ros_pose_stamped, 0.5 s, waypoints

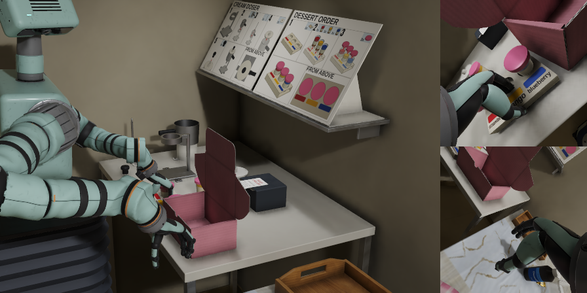R 223 -410 135, 0 0 -100, 97 23 0, 64, tips 12 1 105, 18 77 105, 3 77 105. L 377 88 18, -16 1 -99, -99 5 16, 22, tips 12 -16 104, 18 -52 104, 4 -48 104. Base. Camera -151 -1417 765, 41 85 -33, 90 -44 1
right_pose: {position: {x: 0.2228, y: -0.4102, z: 0.1352}, orientation: {x: -0.621, y: -0.784, z: 0.001, w: 0.000}}
right_gripper: {position: 0.0640}
right_thumb: {thumb_x: 0.0125, thumb_y: 0.0007, thumb_z: 0.1045}
right_index: {index_x: 0.0180, index_y: 0.0771, index_z: 0.1054}
right_middle: {middle_x: 0.0035, middle_y: 0.0774, middle_z: 0.1050}
left_pose: {position: {x: 0.3774, y: 0.0876, z: 0.0181}, orientation: {x: 0.686, y: -0.723, z: -0.057, w: 0.054}}
left_gripper: {position: 0.0219}
left_thumb: {thumb_x: 0.0122, thumb_y: -0.0159, thumb_z: 0.1043}
left_index: {index_x: 0.0176, index_y: -0.0524, index_z: 0.1045}
left_middle: {middle_x: 0.0042, middle_y: -0.0484, middle_z: 0.1043}
base: {forward: 0.0000, left: 0.0000, turn_left: 0.000}

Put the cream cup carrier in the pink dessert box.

right_pose: {position: {x: 0.2230, y: -0.4106, z: 0.1350}, orientation: {x: -0.620, y: -0.784, z: -0.001, w: 0.004}}
right_gripper: {position: 0.0636}
right_thumb: {thumb_x: 0.0125, thumb_y: 0.0015, thumb_z: 0.1045}
right_index: {index_x: 0.0180, index_y: 0.0773, index_z: 0.1054}
right_middle: {middle_x: 0.0034, middle_y: 0.0772, middle_z: 0.1050}
left_pose: {position: {x: 0.3772, y: 0.0879, z: 0.0578}, orientation: {x: 0.686, y: -0.723, z: -0.057, w: 0.053}}
left_gripper: {position: 0.0073}
left_thumb: {thumb_x: 0.0152, thumb_y: -0.0339, thumb_z: 0.1003}
left_index: {index_x: 0.0168, index_y: -0.0438, index_z: 0.1020}
left_middle: {middle_x: 0.0033, middle_y: -0.0454, middle_z: 0.1033}
base: {forward: 0.0001, left: 0.0001, turn_left: 0.000}
